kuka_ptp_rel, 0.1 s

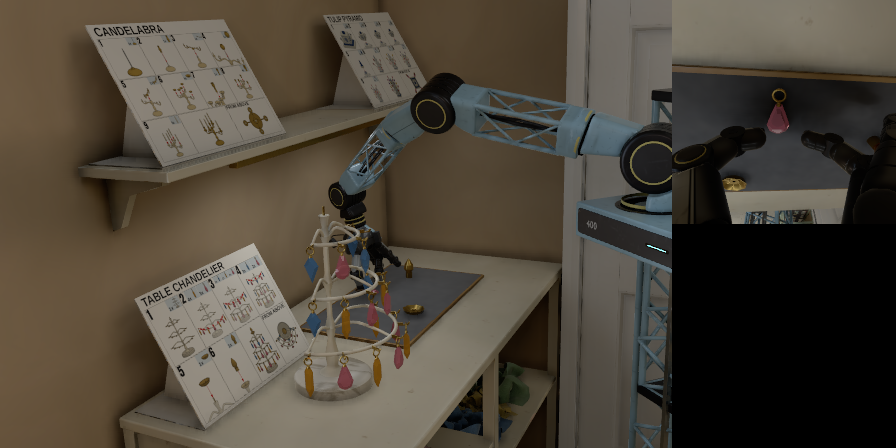R joints 46 72 -22 63 19 59 70, 465 -683 42, -19 12 -98, -72 -69 6, 42, tips 0 -34 158, 30 125 157, 0 31 160, -30 124 158. Torso joints 651. Base. Camera 1190 1319 788, -29 -92 -26, -95 31 -5

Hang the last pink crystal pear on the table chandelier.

PTP_REL {A1 -0.01, A2 0.29, A3 0.05, A4 -0.17, A5 0.05, A6 -0.12, A7 0.07}
GRIP(42.5)
